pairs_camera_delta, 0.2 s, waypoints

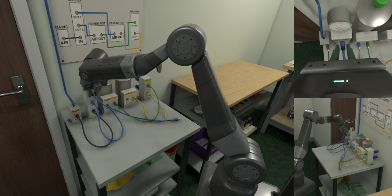R -268 -21 836, -32 57 76, 80 -27 54, 23. Camera 1398, 4 -87 -48

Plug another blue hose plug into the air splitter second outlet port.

position x=+1 y=-1 z=-3 rotation rx=-0.2 ry=+0.1 rz=-0.1
